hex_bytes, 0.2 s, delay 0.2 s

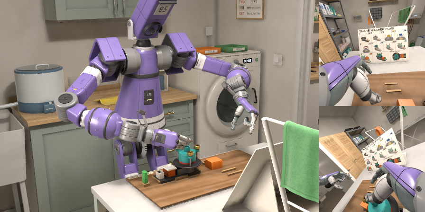R 86 499 1460, 70 34 63, 67 0 -75, 19, tips 15 23 125, 16 71 125, 7 44 74, -10 41 66. L 329 500 1569, -33 88 -33, -71 0 71, 45, tips 15 -6 125, 15 -88 126, 6 -44 74, -10 -40 66. Base. Camera 665, -1 24 97, 100 3 0

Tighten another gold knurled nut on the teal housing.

7A287D7E39DF80F754CC680080080080080080080080080080080080080080080080080080087B800800800800800800800800800800800800800800800
